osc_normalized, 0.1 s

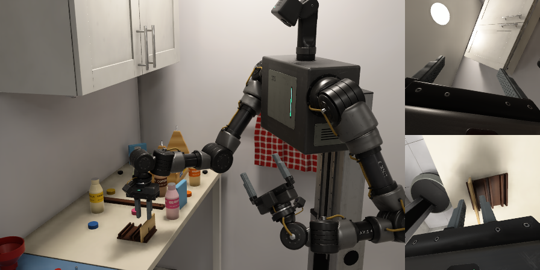R 595 -126 100, 0 0 -100, 85 -53 0, 30. L 303 239 380, 26 -59 77, 56 -55 -62, 110. Base. Camera 770 1349 824, -25 -93 -28, -96 26 -1

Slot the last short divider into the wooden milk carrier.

[0.002, -0.001, -0.023, 0.000, 0.000, 0.000, 0.46, 0.000, 0.000, 0.000, 0.000, 0.000, 0.000, -1.00, 0.000, 0.000, 0.000]
